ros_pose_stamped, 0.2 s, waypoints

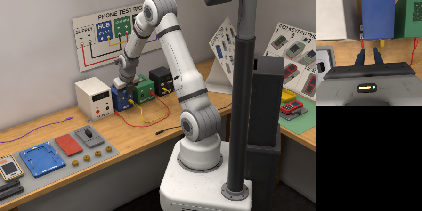R 470 -370 92, 26 -22 -94, -63 -77 1, 26. Base. Camera -111 1157 976, 23 -84 -50, -97 -24 -4
pose: {position: {x: 0.4703, y: -0.3696, z: 0.0921}, orientation: {x: 0.928, y: -0.330, z: 0.160, w: 0.063}}
gripper: {position: 0.0256}
base: {forward: 0.0000, left: 0.0000, turn_left: 0.000}

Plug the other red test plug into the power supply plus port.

pose: {position: {x: 0.4968, y: -0.3523, z: 0.0742}, orientation: {x: 0.929, y: -0.328, z: 0.163, w: 0.058}}
base: {forward: -0.0001, left: 0.0000, turn_left: 0.000}
